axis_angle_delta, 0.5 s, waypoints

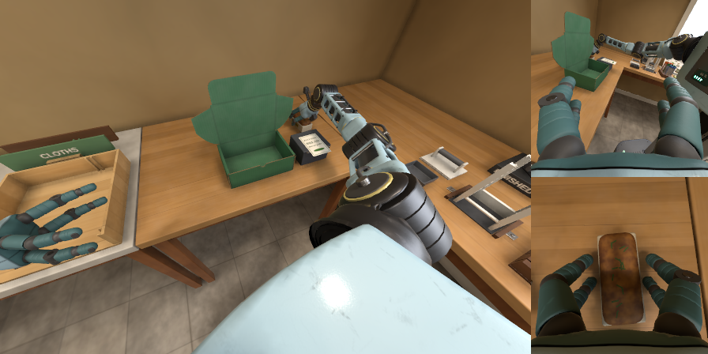R 536 -712 34, 55 -23 -80, -40 -92 -1, 69, tips 19 -42 131, 19 43 131, -19 43 131, -19 -42 131. L 439 70 228, -23 -97 -7, -95 20 26, 112, tips 19 66 131, 19 -66 131, -19 -66 131, -19 66 131. Base. Head -44 51. Camera 108 -55 519, 45 -44 -77, -70 -71 0

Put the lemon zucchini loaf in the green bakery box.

right position: 0.0 0.0 -0.5; rotation: -0.58 0.81 0.01 0.5; gripper: 5.2; thumb: 0.0 0.8 0.0; index: 0.0 -1.1 0.0; middle: 0.0 -1.2 0.0; ring: 0.0 1.1 0.0
left position: 0.0 0.0 0.0; rotation: -0.78 -0.58 -0.22 0.1
base: 0.0 0.0 0.0
